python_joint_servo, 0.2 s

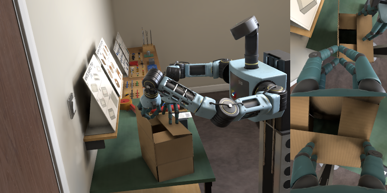R joints 89 28 -74 103 80 -98 149, 480 -51 1035, 23 5 -97, 25 -97 1, 112, tips 18 -66 131, 19 67 131, -19 67 131, -19 -67 131. L joints 91 21 -50 55 90 -103 44, 596 105 1144, 5 -50 -87, -99 -12 0, 0, tips 19 5 130, 19 -8 130, -19 -5 130, -19 8 130. Torso joints 678. Base. Camera 824 1418 1756, -15 -92 -37, -97 21 -11
right.servo_j([1.558, 0.489, -1.298, 1.803, 1.405, -1.716, 2.595])
right.gripper.move(0.112)
right.move_thumb(0.018, -0.066, 0.131)
right.move_index(0.019, 0.067, 0.131)
right.move_middle(-0.019, 0.067, 0.131)
right.move_ring(-0.019, -0.067, 0.131)
left.servo_j([1.581, 0.359, -0.880, 0.960, 1.572, -1.796, 0.766])
left.gripper.move(0.000)
left.move_thumb(0.019, 0.005, 0.130)
left.move_index(0.019, -0.008, 0.130)
left.move_middle(-0.019, -0.005, 0.130)
left.move_ring(-0.019, 0.008, 0.130)
torso.move(0.678)
base.move(0.000, 0.000, 0.000)

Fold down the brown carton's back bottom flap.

right.servo_j([1.551, 0.497, -1.297, 1.807, 1.403, -1.706, 2.592])
right.move_middle(-0.019, 0.065, 0.132)
left.servo_j([1.579, 0.361, -0.881, 0.966, 1.568, -1.790, 0.768])
left.move_thumb(0.019, 0.004, 0.129)
left.move_index(0.019, -0.005, 0.129)
left.move_middle(-0.019, -0.002, 0.129)
left.move_ring(-0.019, 0.005, 0.129)
